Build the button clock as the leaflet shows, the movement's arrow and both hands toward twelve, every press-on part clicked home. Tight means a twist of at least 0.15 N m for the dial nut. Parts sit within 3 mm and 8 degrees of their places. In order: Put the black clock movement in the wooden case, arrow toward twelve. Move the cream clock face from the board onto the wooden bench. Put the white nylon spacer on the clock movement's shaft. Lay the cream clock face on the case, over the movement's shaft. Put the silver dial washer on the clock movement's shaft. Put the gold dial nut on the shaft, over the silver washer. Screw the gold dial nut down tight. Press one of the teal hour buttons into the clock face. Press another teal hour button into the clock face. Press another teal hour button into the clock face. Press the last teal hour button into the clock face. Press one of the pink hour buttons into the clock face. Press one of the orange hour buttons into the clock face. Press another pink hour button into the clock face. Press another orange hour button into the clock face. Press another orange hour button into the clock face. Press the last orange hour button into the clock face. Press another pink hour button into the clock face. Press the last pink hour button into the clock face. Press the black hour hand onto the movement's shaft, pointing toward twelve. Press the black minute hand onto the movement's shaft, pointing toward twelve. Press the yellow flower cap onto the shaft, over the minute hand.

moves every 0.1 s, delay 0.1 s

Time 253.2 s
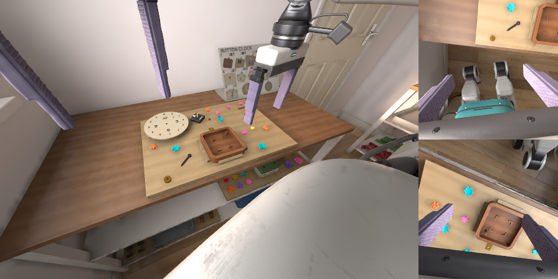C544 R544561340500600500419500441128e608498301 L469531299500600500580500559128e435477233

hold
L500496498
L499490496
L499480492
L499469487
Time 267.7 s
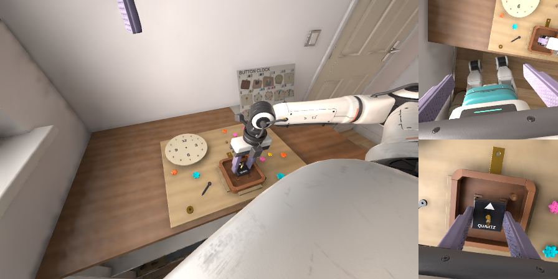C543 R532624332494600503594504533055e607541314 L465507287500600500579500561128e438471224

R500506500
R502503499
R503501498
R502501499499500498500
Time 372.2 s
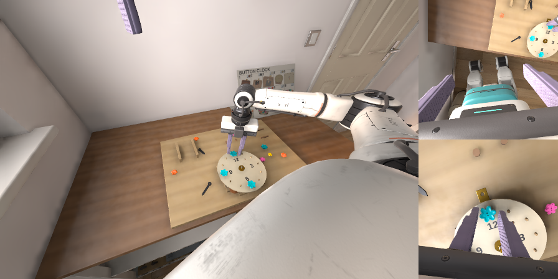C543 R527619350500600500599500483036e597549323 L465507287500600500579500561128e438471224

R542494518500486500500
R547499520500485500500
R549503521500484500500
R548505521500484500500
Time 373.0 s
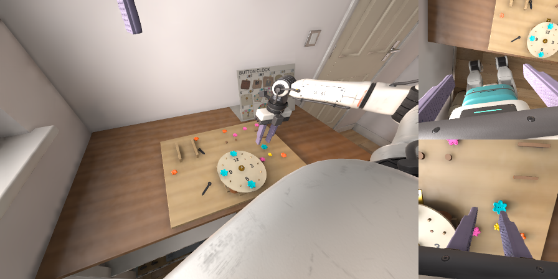C543 R564620367500600499596500526040e611537310 L465507287500600500579500561128e438471224

R506506503
R502502501
hold
hold
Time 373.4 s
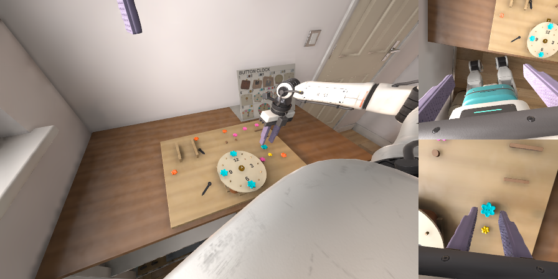C543 R568622369500600500595500531040e611537310 L465507287500600500579500561128e438471224

R500505500
R500512500
R500516500
R500517500
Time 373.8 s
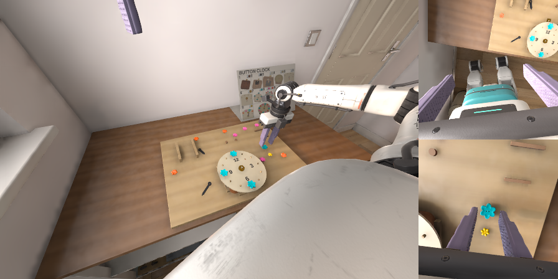C543 R568626369500600500595500531040e611537310 L465507287500600500579500561128e438471224

R499513499
R499508500
hold
R500501500
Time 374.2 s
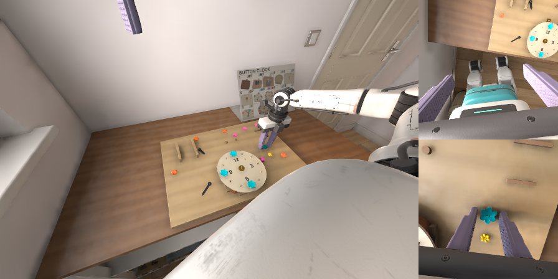C543 R568631369500600500595500531040e610539311 L465507287500600500579500561128e438471224

R500500500500501500480
hold
hold
hold
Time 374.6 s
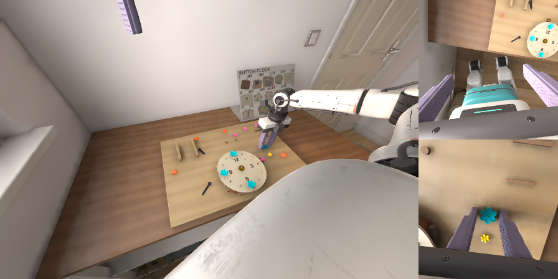C543 R568631369500600500595500530040e610539311 L465507287500600500579500561128e438471224

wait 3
R500500500500500500491
hold
hold
R500493499
R499485497500498500500
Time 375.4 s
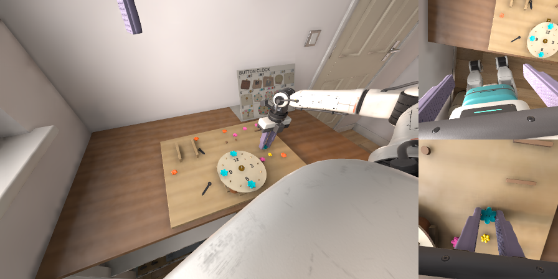C543 R568630369500600500595500530027e610539311 L465507287500600500579500561128e438471224

R493477488500494500500
R486474477500489500500
R482478467500484500500
R479484461499481500500
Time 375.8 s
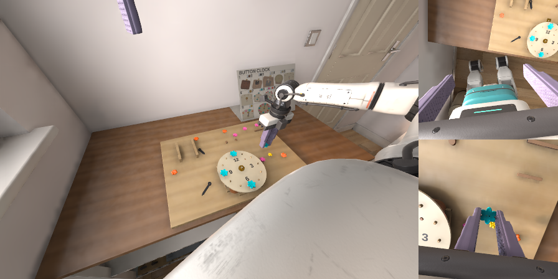C543 R564620361500600501591499542027e613535308 L465507287500600500579500561128e438471224

R477490459499480500500e505496492
R477494460499481500500
R480498466499483500500
R484502473498487500500
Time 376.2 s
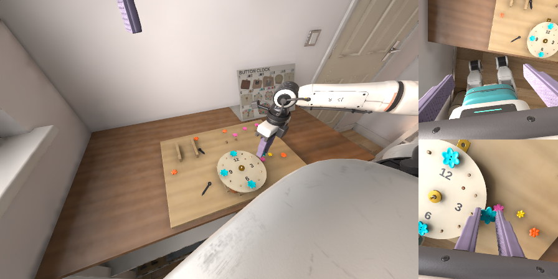C543 R554616344500600501575499566027e616531304 L465506287500600500579500561128e438472224

R491506484499492500500
R497507494
R499505498
hold
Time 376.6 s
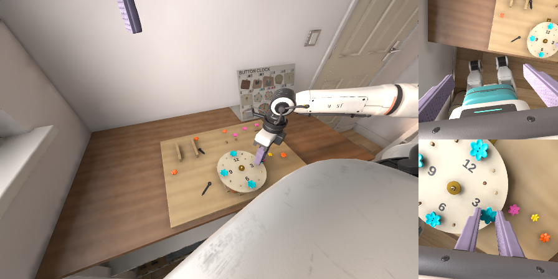C543 R551618338501600500568499574027e615532304 L465507287500600500579500561128e438471224

hold
hold
R500501501500499501500
R500503501500498500500
R500505500500498500500
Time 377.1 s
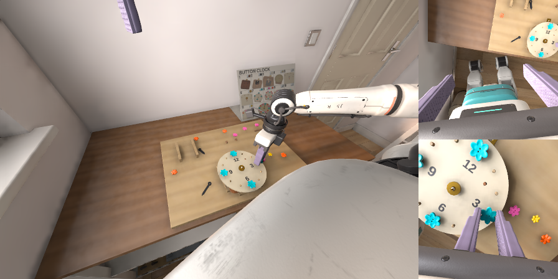C543 R551619338500600500567500574027e615532304 L465506287500600500579500561128e438471224

R500505500
R500506500
R500507500
R500508500
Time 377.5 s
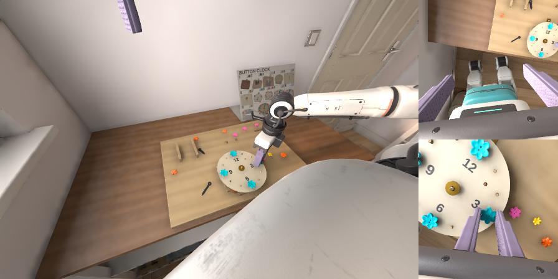C543 R551621338500600500566500575027e615532305 L465506287500600500579500561128e438471224

R500507500
hold
hold
R500503500
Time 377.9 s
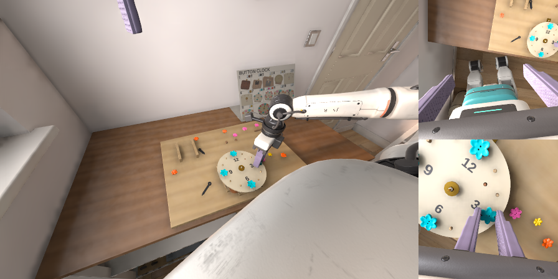C543 R551622338500600501566499575027e615532305 L465507287500600500579500561128e438472225

R500500500
R500498500
R500497500
hold
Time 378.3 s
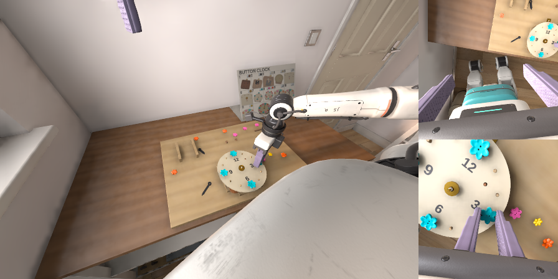C544 R552622337500600500567500574027e615532304 L465506288500600500580500560128e437471226

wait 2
R500499500
R500501500499500500510
R500501500499500500509
R499500500500500501500
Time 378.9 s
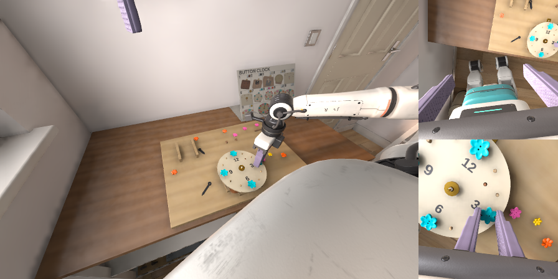C543 R551622338501600500566500575027e615532305 L465506287500600500579500561128e438471224

hold
hold
hold
R501499500
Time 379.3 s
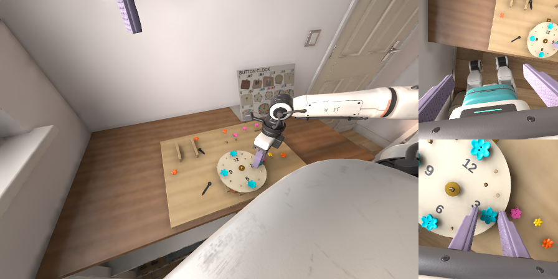C543 R551622338500600500566500575037e615532305 L465507287500600500579500561128e438471224

R501495500
R500490500500499500500
R502488503500491500500
R506490507500481500500
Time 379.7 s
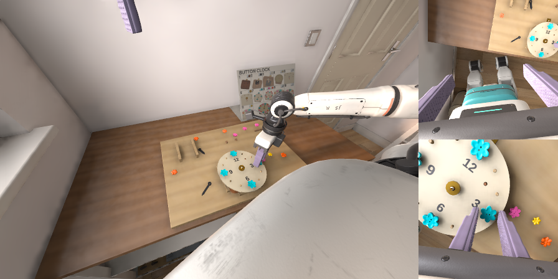C543 R551620338500600500565500576036e615532304 L465506287500600500579500561128e438471224

R509493510500472500500
R511495513500465500500
R512498514500461499500
R513500515500460499500
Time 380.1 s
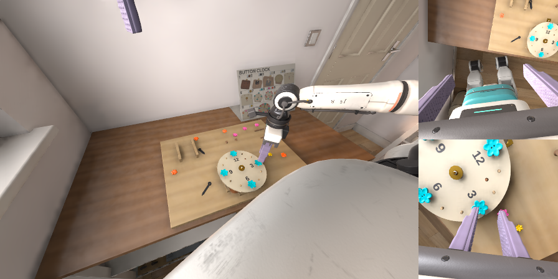C543 R555616342499600500530500595036e616530303 L465506287500600500579500561128e438471224

R512503514500464500500
R509505511500470500500
R506507507500480500500
R503507503500490500500
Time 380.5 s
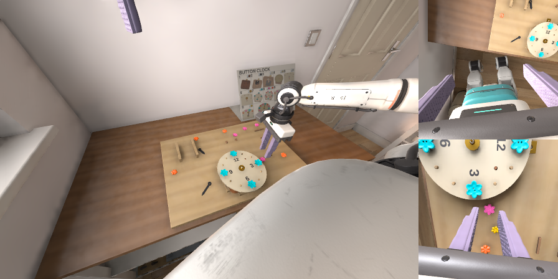C543 R560617348500600500476500597036e616530303 L465506287500600500579500561128e438471224

R501505501500496500500
hold
hold
hold
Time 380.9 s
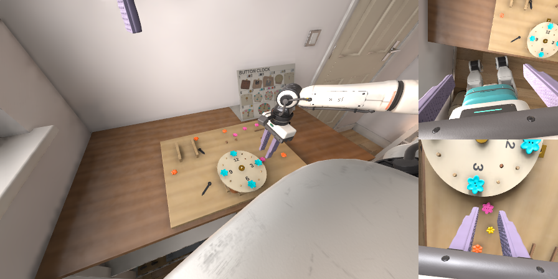C543 R560619349500600500467500594036e616530303 L465506287500600500579500561128e438471224

R500507500500502500500
R501514500500504500500
R501521500500504500500
R501524500501504500500
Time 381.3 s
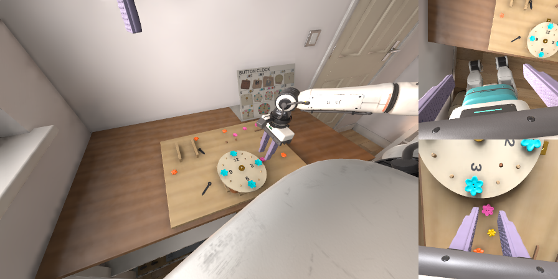C543 R561623349500600500470500595036e615531304 L465506287500600500579500561128e438471224

R501518500
R501510500500501500500
R500504500
hold
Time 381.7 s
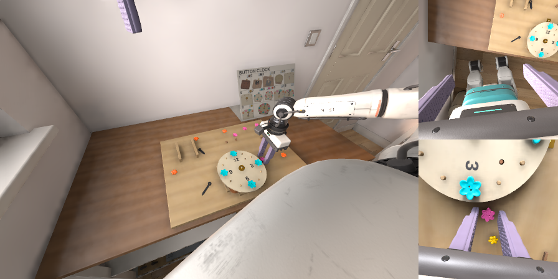C543 R561630349500600500473500596036e614532306 L465506287500600500579500561128e438471224

R500500500
R500500500500500500479
hold
hold
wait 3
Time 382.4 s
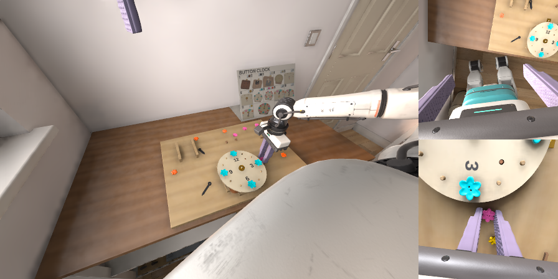C543 R561630349500600500473500596022e614533306 L465506287500600500579500561128e438471224

hold
R500500500500500500492
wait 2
R500491500
R499480499
R497466495e506493490
R495457488500499500500e507492487
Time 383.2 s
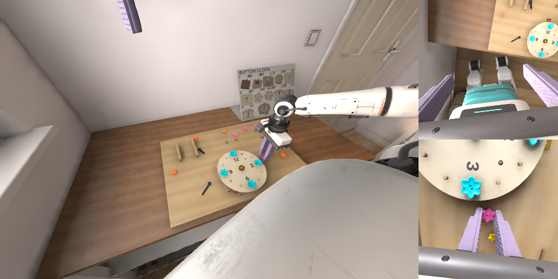C544 R561626348500600500475500597022e615531303 L465506288500600500580500560128e437471226

R490461476e506491487
R484472464499498500500e505493489
R480490456499498500500e503497493
R479506454499498500500
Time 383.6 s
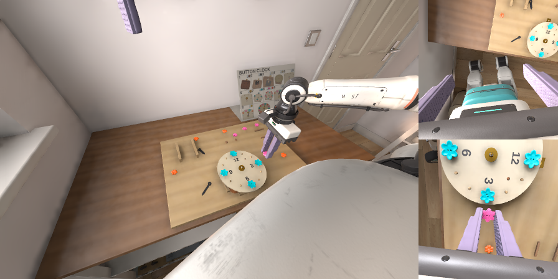C543 R556610339500600501471499596022e618527299 L465507287500600500579500561128e438471224

R481515459499498500500
R485519467499498500500
R491517480
R496512492
